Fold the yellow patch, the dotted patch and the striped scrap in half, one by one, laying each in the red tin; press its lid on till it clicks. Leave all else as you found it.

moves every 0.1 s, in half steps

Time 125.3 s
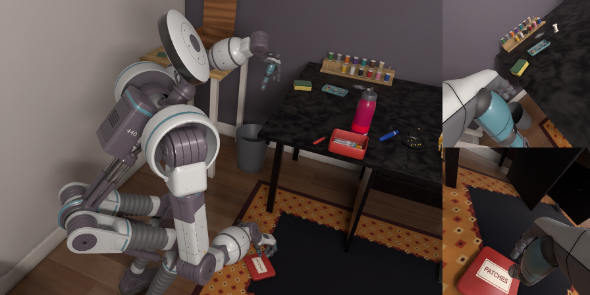C534 R572881570500600500594499533018t522539653i530578656m506577654e490781471 L570693681500600500442500418119t521512652i530372654m505372655e457690696

R494532505t500489500i500510499m500512500
R494532505500500497500t500488500i500509499m500511500
R493532504t500488500i500511500m500511500
R491534502t500488500i500511500m500511500
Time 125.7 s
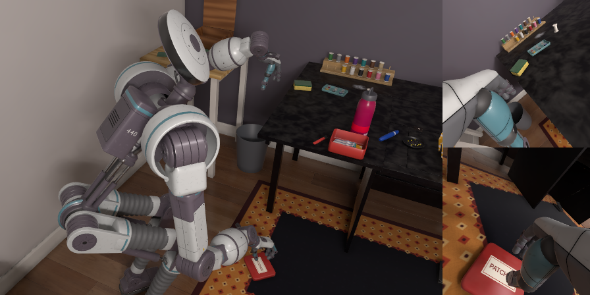C534 R571888571502600500594498533045t521525653i530591655m506591654e489782476 L570693681500600500442500418119t521512652i530372654m505372655e457690696

R493532504t500489500i500511500m500511500
R493532504t500489500i500511500m500511500
R493532504502502499500t500489500i500511500m500511500
R494532502t500488500i500511500m500511500
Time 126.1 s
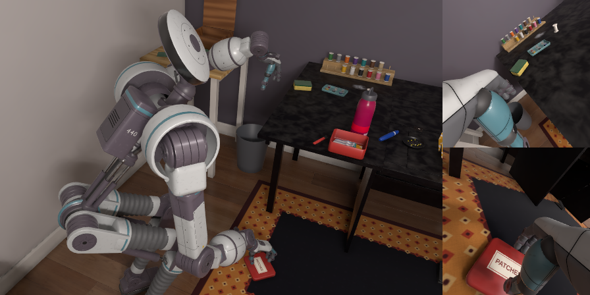C534 R569895572502600501595498532073t521512654i530605655m506605654e488782480 L570693681500600500442500418119t521512652i530372654m505372655e457690696

R495530504t500488500i500511500m500511500
R498530501t500488500i500511500m500511500
R498528501t500489500i500511500m500511500
R498526501t500489499m500511500
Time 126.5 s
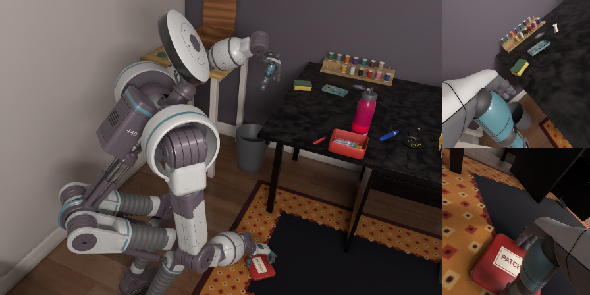C534 R569901573502600501595497532101t521497654i530620655m506617654e488782485 L570693681500600500442500418119t521512652i530372654m505372655e457690696

R496528498t501487498i500507500m500514500
Rt502483495i500510497m500521498
Rt503479492i500512495m501526495
Rt504474488i500514493m500516493
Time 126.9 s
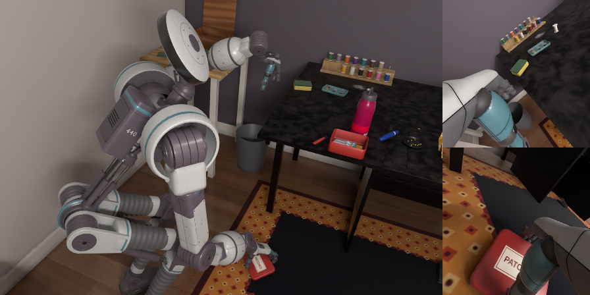C534 R569903573500600500595500532119t520482650i530632652m506638652e490782487 L569694681500600500442500418119t521512652i530372654m505372655e457690696

R496510495t501480488i500510494m500506495
R501492502t500496496m500500498
R500496500t501504501
R499502498t502507504
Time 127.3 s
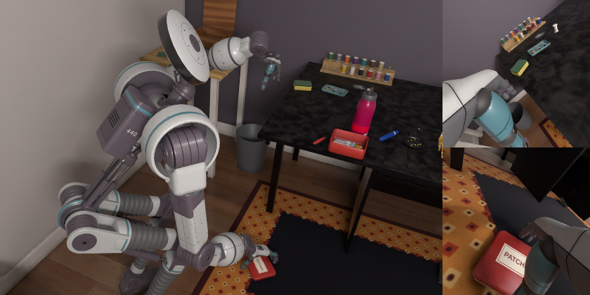C534 R569904572502600501595498532119t522468642i530641646m506643647e489782487 L569693681500600500442500418119t521512652i530372654m505372655e457690696

R499504498t502504503m500499500
Rt502503502
Rt501502501
Rt497502500
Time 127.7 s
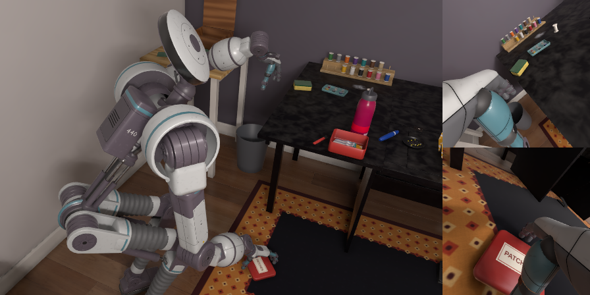C534 R568904572502600501595498532119t524474645i530641646m506642647e489782487 L570693681500600500442500418119t521512652i530372654m505372655e457690696

hold
hold
R500502500
Rt500499500
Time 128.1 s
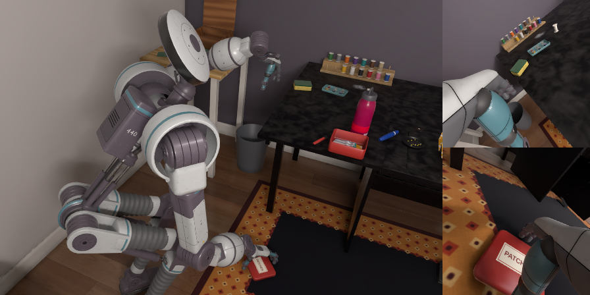C534 R568905572502600501595498532119t521475645i530641646m506642647e489782487 L570693681500600500442500418119t521512652i530372654m505372655e457690696

R501502502
R501502502
hold
hold
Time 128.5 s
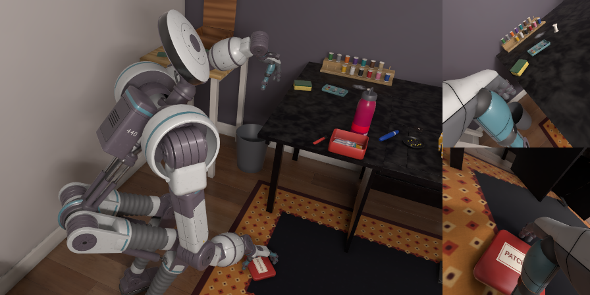C534 R569905572502600501595498532119t521474645i530641646m506642647e489782488 L570693681500600500442500418119t521512652i530372654m505372655e457690696

hold
R500502500
R500506500
R500510500
R500512500
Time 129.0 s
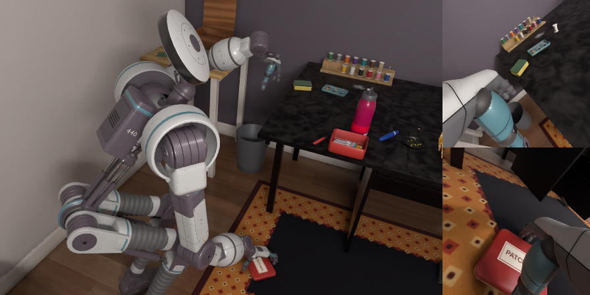C534 R568907572502600501595498532119t521474645i530641646m506642647e489782489 L570693681500600500442500418119t521512652i530372654m505372655e457690696

R500510500
R500506500
hold
Rt501501500
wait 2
R500504497t501503502i500497502m500497502
R500500497t501505503i500495503m500495503
